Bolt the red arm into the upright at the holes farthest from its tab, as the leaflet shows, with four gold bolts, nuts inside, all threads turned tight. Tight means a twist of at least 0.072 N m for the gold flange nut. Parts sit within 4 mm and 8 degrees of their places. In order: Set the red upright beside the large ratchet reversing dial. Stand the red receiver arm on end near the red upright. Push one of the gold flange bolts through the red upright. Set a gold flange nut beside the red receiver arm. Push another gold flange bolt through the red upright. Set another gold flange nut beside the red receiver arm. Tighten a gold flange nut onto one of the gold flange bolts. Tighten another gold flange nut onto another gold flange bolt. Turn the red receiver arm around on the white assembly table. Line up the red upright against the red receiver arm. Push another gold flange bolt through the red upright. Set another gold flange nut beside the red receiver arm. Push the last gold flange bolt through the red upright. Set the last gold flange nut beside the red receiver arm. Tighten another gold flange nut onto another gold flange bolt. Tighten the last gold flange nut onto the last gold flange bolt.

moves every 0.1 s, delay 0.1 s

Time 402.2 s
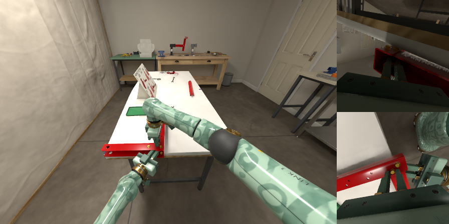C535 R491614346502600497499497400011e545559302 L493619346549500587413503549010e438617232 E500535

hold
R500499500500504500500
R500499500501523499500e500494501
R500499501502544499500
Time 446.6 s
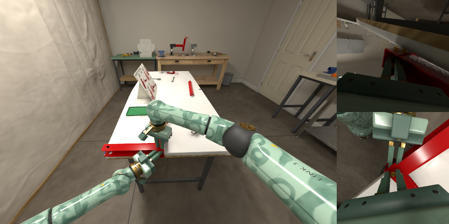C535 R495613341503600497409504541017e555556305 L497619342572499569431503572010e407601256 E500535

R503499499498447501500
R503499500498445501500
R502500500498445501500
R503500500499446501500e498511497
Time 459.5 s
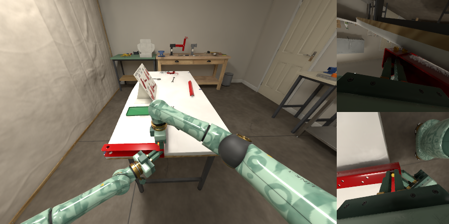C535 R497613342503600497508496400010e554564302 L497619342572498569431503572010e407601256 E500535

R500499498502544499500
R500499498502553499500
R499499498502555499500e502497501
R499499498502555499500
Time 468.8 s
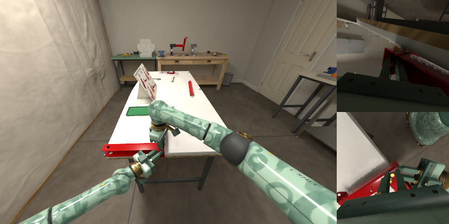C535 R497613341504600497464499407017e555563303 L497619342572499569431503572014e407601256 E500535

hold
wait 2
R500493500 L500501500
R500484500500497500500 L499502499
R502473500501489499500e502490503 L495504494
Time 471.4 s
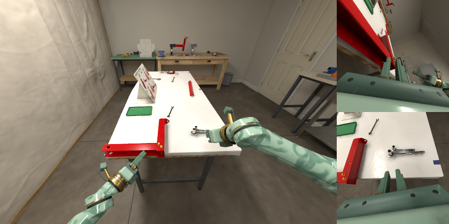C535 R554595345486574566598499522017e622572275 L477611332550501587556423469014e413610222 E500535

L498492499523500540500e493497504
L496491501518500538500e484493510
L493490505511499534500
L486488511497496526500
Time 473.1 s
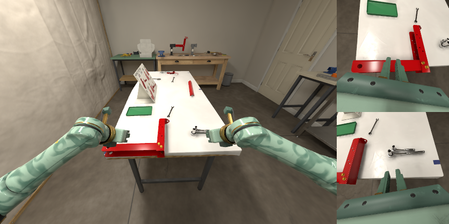C535 R554595345486574566598500521017e622572275 L456595344513574566598500481014e395583268 E500535

R500499499500500500540 L500500500500500500540
R500500500500500500540 L500499499500500500540
R500500500500500500540 L500499499500500500540
R500499499500500500540 L500499500501500500535
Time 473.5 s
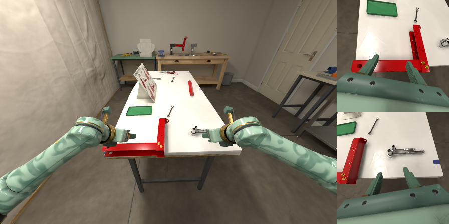C535 R554595345486574566598500521057e622571275 L456595344513574566598500481090e396583268 E500535

R500499499500500500540
R500500500500500500540 L500500499500500500500
R500500500500500500540
R500499499500500500517
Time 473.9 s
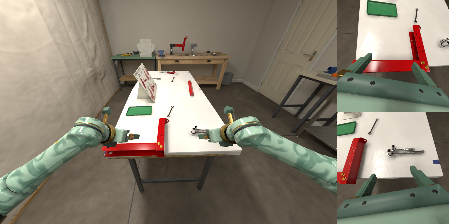C535 R554595345486574566598500521102e623571275 L456595344513574566598500481110e395583268 E500535

R500499499
hold
hold
hold
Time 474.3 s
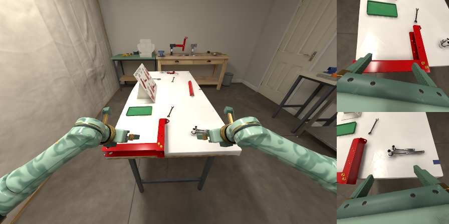C535 R554595345486574566598500521110e623571275 L456595344513574566598500481110e395583268 E500535

hold
hold
hold
hold
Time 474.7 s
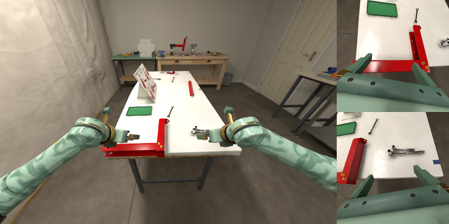C535 R554595345486574566598500521110e623571275 L456595344513574566598500481110e395583268 E500535

done
